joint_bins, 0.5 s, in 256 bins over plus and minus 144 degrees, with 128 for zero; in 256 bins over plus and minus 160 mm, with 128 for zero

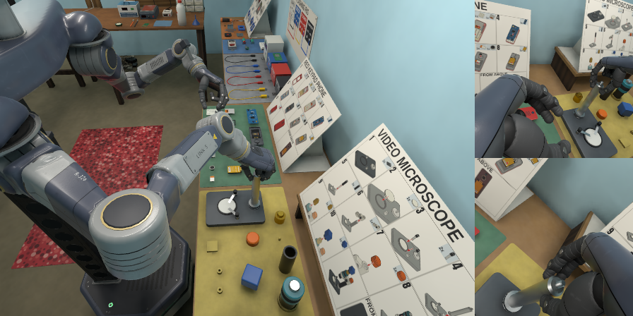R joints 31 93 -99 96 57 -62 67, 553 -74 165, 0 0 -100, 99 16 0, 16, tips 14 30 123, 23 61 125, 5 61 125, -10 42 56, -22 41 51. L joints -95 -46 111 114 93 -72 27, 425 172 248, -10 -81 -57, -99 12 0, 30, tips 15 -24 124, 24 -69 126, 6 -69 125, -10 -40 66, -22 -39 60. Torso joints 586. Base. Camera 461 -567 739, 5 70 -71, 100 -6 1

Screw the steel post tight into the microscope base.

125 127 128 128 125 120 139 3 128 128 128 128 128 128 128 128 128 128 128 128 128 128 128 128 128 128 128 128 128 128 80 128 128 128 128 128 128 128 128 128 128 128 128 128 128 128 128 128 128 128
